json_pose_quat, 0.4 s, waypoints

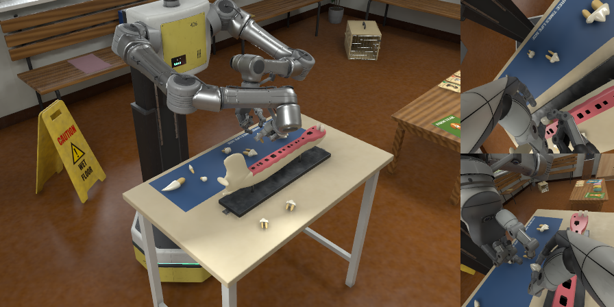R 549 -15 185, -63 -32 -71, -20 95 -25, 5, tips 17 36 122, 18 65 123, 7 49 67, -11 47 60. L 527 -10 206, 72 -25 -65, 69 16 71, 28, tips 15 -20 122, 17 -81 123, 7 -47 80, -11 -44 71. Base. Camera 1480 -1031 1064, -60 56 -57, 69 72 -1
{"right": {"position": [0.549, -0.015, 0.185], "rotation": [0.348, 0.048, -0.924, 0.153], "gripper": 0.005, "thumb": [0.017, 0.036, 0.122], "index": [0.018, 0.065, 0.123], "middle": [0.007, 0.049, 0.067], "ring": [-0.011, 0.047, 0.060]}, "left": {"position": [0.527, -0.010, 0.206], "rotation": [0.382, 0.624, 0.659, 0.174], "gripper": 0.028, "thumb": [0.015, -0.020, 0.122], "index": [0.017, -0.081, 0.123], "middle": [0.007, -0.047, 0.080], "ring": [-0.011, -0.044, 0.071]}, "base": [0.000, 0.000, 0.000]}

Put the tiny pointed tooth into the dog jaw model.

{"right": {"position": [0.548, -0.015, 0.185], "gripper": 0.000, "thumb": [0.016, 0.043, 0.120], "index": [0.019, 0.058, 0.121]}, "left": {"position": [0.531, -0.011, 0.203], "gripper": 0.023, "thumb": [0.016, -0.024, 0.122], "index": [0.017, -0.077, 0.123], "ring": [-0.011, -0.043, 0.071]}}
